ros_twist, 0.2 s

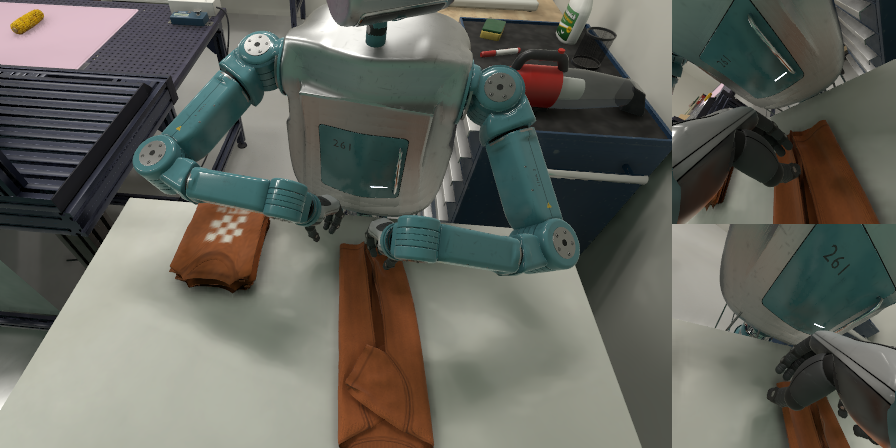R 294 -49 70, 0 0 -100, -89 45 0, 23, tips 15 28 125, 21 66 125, 4 66 125. L 339 97 86, 0 0 -100, 79 61 0, 23, tips 15 -28 124, 21 -65 125, 4 -66 125. Base. Camera 814 117 751, -62 -16 -77, -27 96 1

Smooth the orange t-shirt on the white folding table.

right_twist: {linear: {x: -0.004, y: -0.013, z: -0.008}, angular: {x: 0.00, y: 0.00, z: 0.20}}
right_gripper: {position: 0.023}
right_thumb: {thumb_x: 0.000, thumb_y: 0.000, thumb_z: 0.000}
right_index: {index_x: 0.000, index_y: 0.000, index_z: 0.000}
right_middle: {middle_x: 0.000, middle_y: 0.000, middle_z: 0.000}
left_twist: {linear: {x: -0.092, y: -0.063, z: -0.040}, angular: {x: 0.00, y: -0.01, z: -0.45}}
left_gripper: {position: 0.022}
left_thumb: {thumb_x: 0.000, thumb_y: 0.000, thumb_z: 0.000}
left_index: {index_x: 0.000, index_y: 0.000, index_z: 0.000}
left_middle: {middle_x: 0.000, middle_y: 0.000, middle_z: 0.000}
cmd_vel: {linear: {x: 0.000, y: 0.000}, angular: {z: 0.00}}
